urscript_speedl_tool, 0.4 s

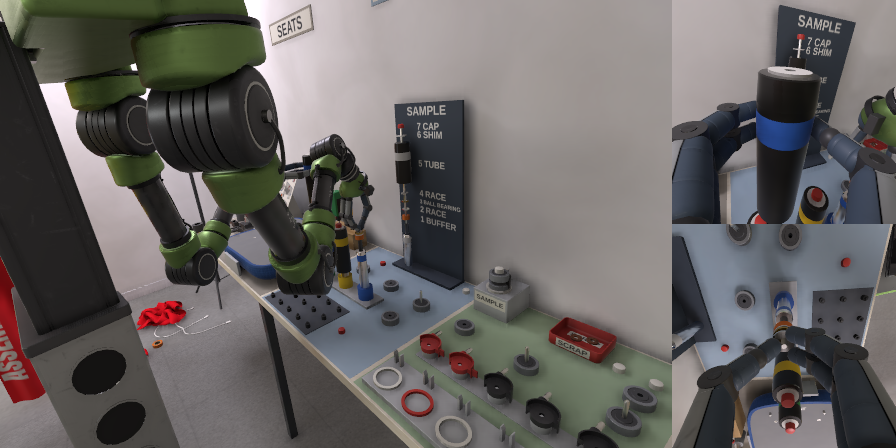R 20 368 984, 0 100 0, -80 0 -60, 5, tips 0 -11 146, 12 10 147, -12 10 147. L -105 223 1134, 97 0 24, 24 0 -97, 41, tips 0 29 144, 12 -29 145, -12 -29 146. Base. Camera 624, -4 34 94, 99 12 0

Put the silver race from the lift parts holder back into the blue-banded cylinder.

speedl(in_tool([0.000, 0.001, 0.003, 0.00, 0.00, 0.00]), a=5) # right
rq_move(255) # right
set_thumb([0.000, 0.000, 0.000]) # right
set_index([0.000, 0.000, 0.000]) # right
set_middle([0.000, 0.000, 0.000]) # right
speedl(in_tool([0.000, 0.000, 0.000, 0.00, 0.00, 0.00]), a=5) # left
rq_move(200) # left
set_thumb([0.000, 0.000, 0.000]) # left
set_index([0.000, 0.000, 0.000]) # left
set_middle([0.000, 0.000, 0.000]) # left
set_base([0.000, 0.000, 0.000])
